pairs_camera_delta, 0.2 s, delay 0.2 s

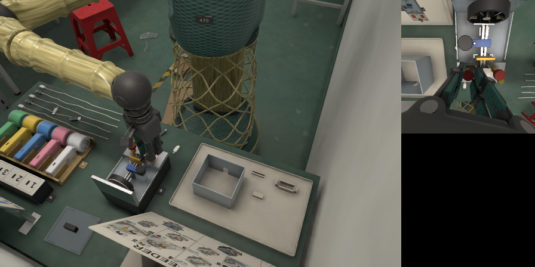R -141 45 830, 4 61 79, -75 -50 42, 21. Base. Camera 815, -4 -61 -79

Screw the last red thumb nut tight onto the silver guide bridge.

position x=-1 y=+1 z=+1 rotation rx=+1.9 ry=+29.0 rz=+38.0 grip=-10 | base forward=+0 left=+0 turn_left=+0.0
